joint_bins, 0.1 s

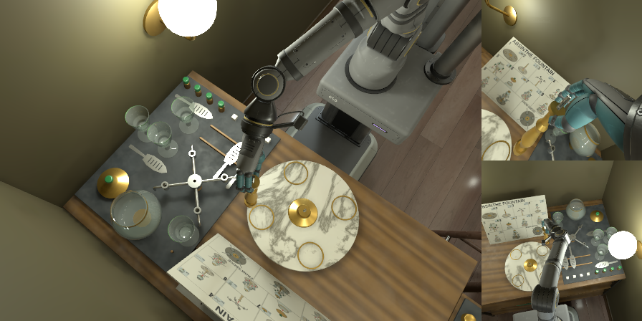R joints -1 16 -22 103 70 36 -72, 569 -54 320, 20 23 -95, 97 11 23, 23, tips 12 20 104, 21 56 105, 7 56 105. Torso joints 586. Base. Camera 754 59 1044, -27 -21 -94, -61 79 0

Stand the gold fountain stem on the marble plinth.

128 128 128 128 128 128 128 27 128 128 128 128 128 128 128 128 128 128 124 144 128
